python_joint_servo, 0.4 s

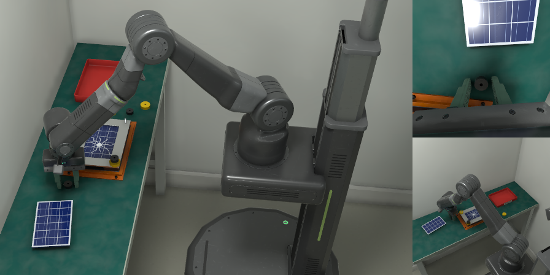R joints -23 57 75 0 48 -79, 610 163 16, 0 0 -100, 98 21 0, 38. Torso joints 410. Base. Camera 167 1401 1376, 3 -74 -68, -100 -8 4
arm.servo_j([-0.403, 0.992, 1.305, -0.003, 0.845, -1.380])
arm.gripper.move(0.038)
torso.move(0.410)
base.move(0.000, 0.000, 0.000)

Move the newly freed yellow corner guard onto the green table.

arm.servo_j([-0.374, 0.905, 1.315, 0.003, 0.917, -1.264])
arm.gripper.move(0.046)
